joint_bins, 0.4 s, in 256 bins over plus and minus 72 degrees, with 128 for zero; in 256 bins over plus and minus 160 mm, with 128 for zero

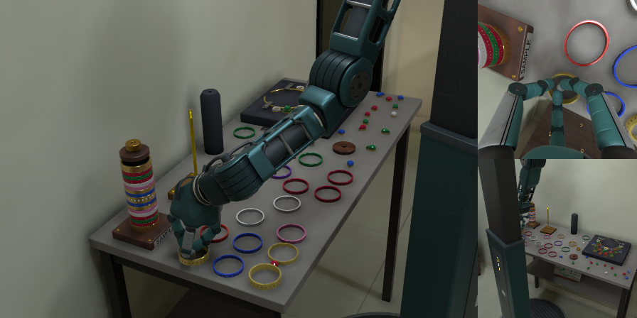R joints -91 22 52 -59 -71 -83, 206 434 22, 27 7 -96, -94 -21 -28, 12, tips 0 -16 152, 12 7 152, -11 7 152. Torso joints 777. Base. Camera -603 914 739, 69 -53 -49, -62 -78 -5

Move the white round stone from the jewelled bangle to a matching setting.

128 126 133 129 126 125 0 128 128 128 128 128 128 128 128 128 128 128 128 128
